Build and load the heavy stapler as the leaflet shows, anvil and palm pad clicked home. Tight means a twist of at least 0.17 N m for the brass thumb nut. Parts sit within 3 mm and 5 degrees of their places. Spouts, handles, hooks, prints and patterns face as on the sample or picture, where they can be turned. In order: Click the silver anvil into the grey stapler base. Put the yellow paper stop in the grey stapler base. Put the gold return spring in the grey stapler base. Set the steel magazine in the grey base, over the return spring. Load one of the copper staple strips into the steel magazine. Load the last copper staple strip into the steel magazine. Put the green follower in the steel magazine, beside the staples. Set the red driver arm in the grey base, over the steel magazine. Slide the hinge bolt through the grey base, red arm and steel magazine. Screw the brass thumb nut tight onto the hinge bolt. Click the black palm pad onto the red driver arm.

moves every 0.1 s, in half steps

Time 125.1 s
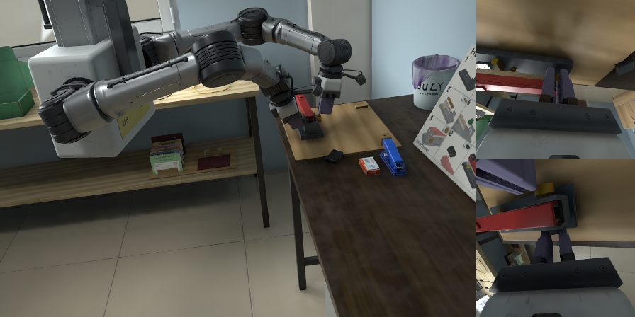C527 R527655595534589531505531405014e481576516 L548649600479598497505498400008e502593660

L498488462e509486469
L501498452
L501514470
L498522496
L498516518
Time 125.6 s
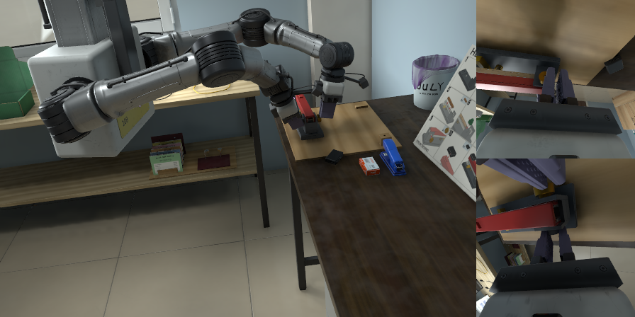C527 R527655595534589531505531405014e481576516 L548649592479598497505498400008e504592654

L497514532
L495514545
L493512545
L494498521
L496488498
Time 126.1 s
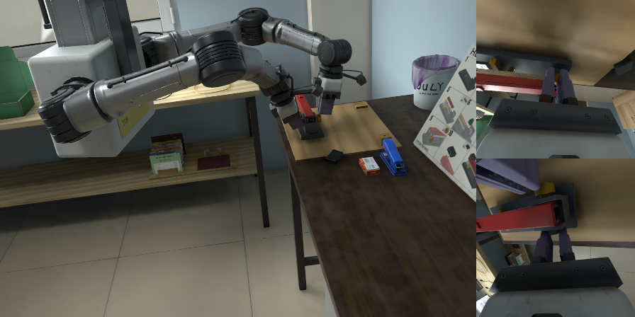C527 R527655596534589531505531405014e481576516 L548649600479598497505498400008e502593660

L497488488
L499494494
hold
hold
hold
L499502476
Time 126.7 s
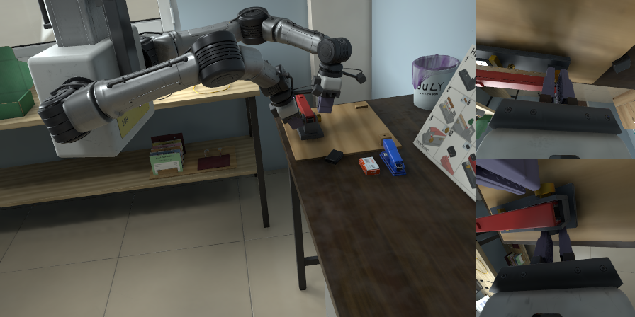C527 R527655596534589531505531405014e481576516 L548648598479598497505498400008e502592659

L499504458e510498465
L499514468e507498473
L500522496e502508496
L498516518e497506512
L497516532e493508527
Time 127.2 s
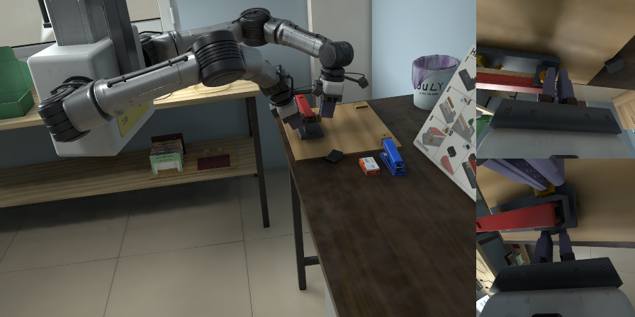C527 R527655596534589531506531405014e481575516 L548649593479598497505498400008e504592655

L497516545e491508533
L495512543
L496500521
L496490502
L498490478
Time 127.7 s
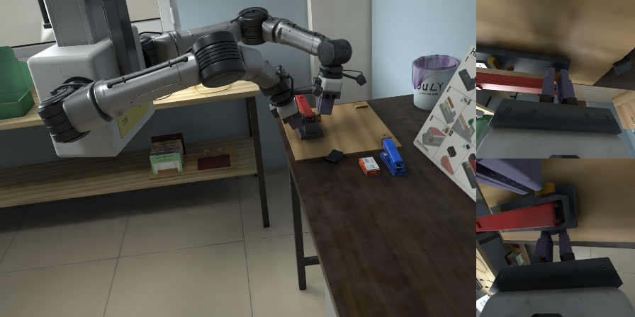C527 R527655596534589531506531405014e481576516 L548649598479598497505498400008e502592659

L501496456
L501512468
L498522496
L496516521
L496514535e493496525
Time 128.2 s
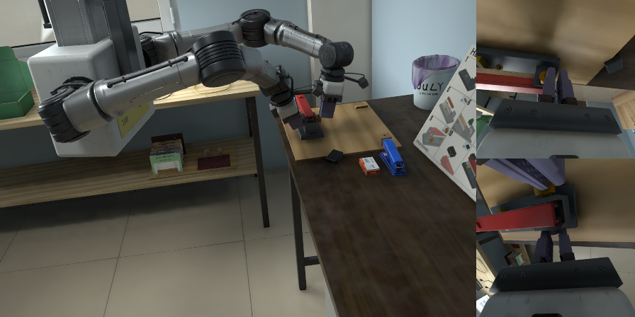C527 R527655596534589531506531405014e481576516 L548649593479598496505497400006e504593655

L495514549e491496531
L496514557
L495500527
L495488494
L498488464
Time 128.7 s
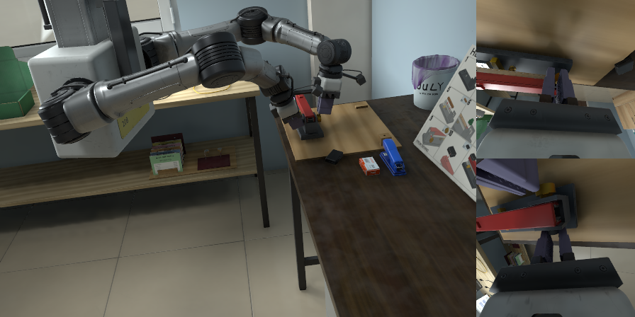C527 R527655596534589531506531405014e481576515 L548649599479598497505498400008e502592659

L501498454
L499514470
L498520496
L498516518
L497514532
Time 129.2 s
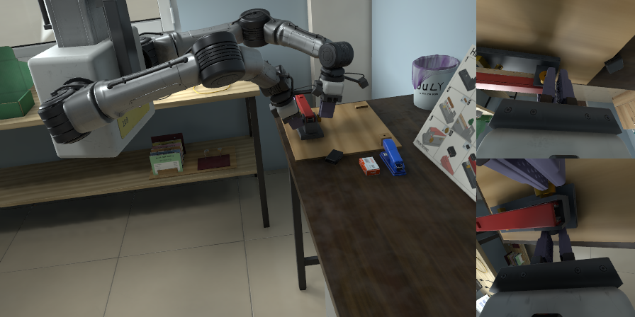C527 R527655596534589531506531405014e481576516 L548649593479598497505498400007e504593655

L497514547
L495512549e489494533
L495500525e494490517
L496488498502502500522
L500488478502502500500
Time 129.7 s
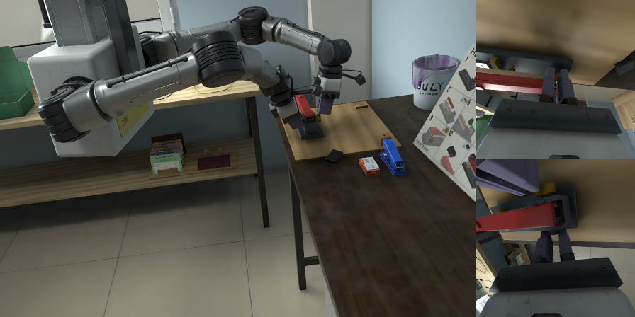C527 R527655596534589531506531405014e481576516 L548649599479598497505498400008e502592660

L501496476502500500527
L499502486
hold
hold
hold
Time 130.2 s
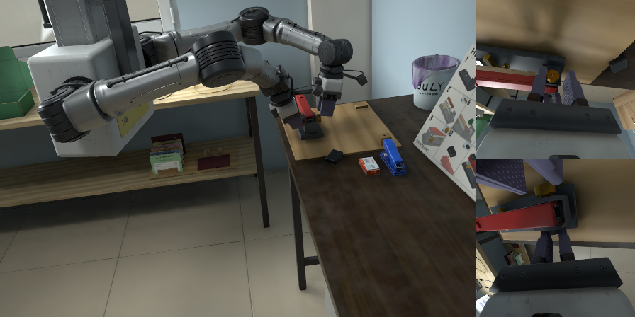C527 R527655596534589531506531405014e481576516 L548648596479598498505499400035e503592657

hold
L498502500
L496514498
L494524499
L494528499
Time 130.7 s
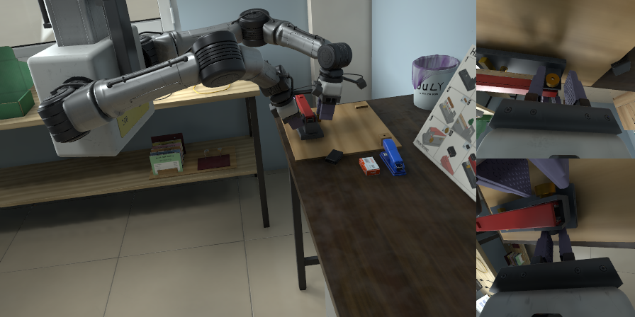C527 R527655596534589531506531405014e481576516 L547651596479598498505499400035e503593657

L494526499
L496518498
L498506500
L498500500
L498500500500500500465
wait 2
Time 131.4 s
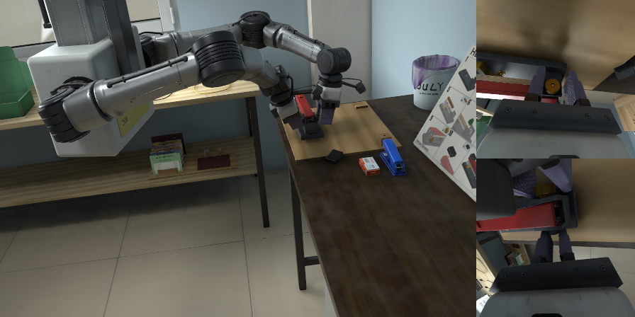C527 R527655596534589531506531405014e481576516 L547654596479598498505499400035e503595657

hold
hold
hold
hold
hold
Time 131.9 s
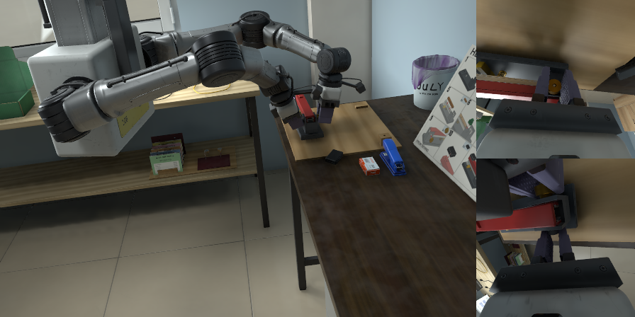C527 R527655596534589531506531405014e481575516 L547654596479598498505499400022e503595657

hold
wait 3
L499500492488500499500
L499500492476500499500
L499500490466500498500e488510538
L499500490464500498500e488516539
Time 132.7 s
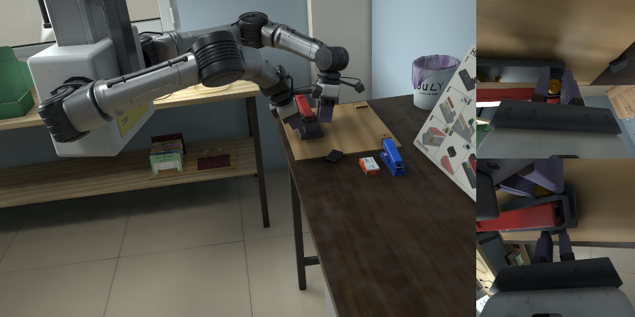C527 R527655596534589531506531405014e481575516 L547654596480596482505482402022e502596662

L499500490466500500500
L499500492470500499500
L499500492480500498500
hold
hold
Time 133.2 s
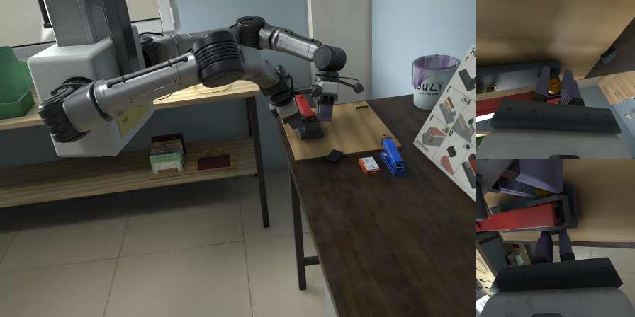C527 R527655596534589531506531405014e481575516 L547654595481593467505468406022e499600668

L499500492480502500500
L499500490464502500500
L499498490460500498500
L499498490462500498500
L499498492474500499500
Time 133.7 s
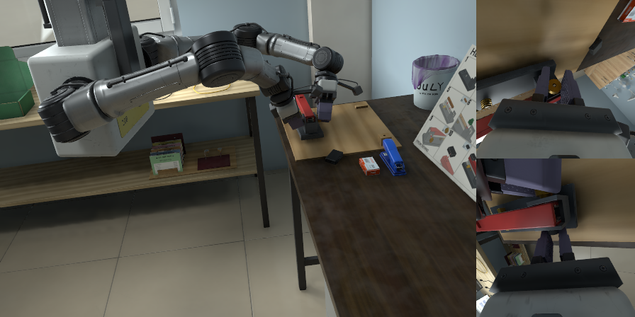C527 R527655596534589531506531405014e481575516 L547654595481581444504444417023e496607675

hold
L499500494494500499500
hold
L499500494492500499500
L499498492482500498500e493510511
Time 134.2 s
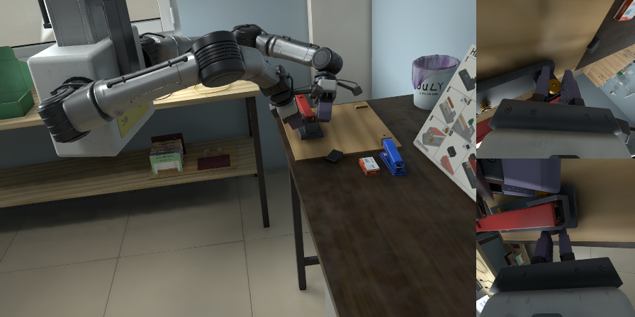C527 R527655596534589531506531405014e481575516 L547654595482579442504441419023e495608676

L499498492470500497500e488522517
L499498492462500498500e486536518
L499496492462500498500
L499496494476500499500
hold
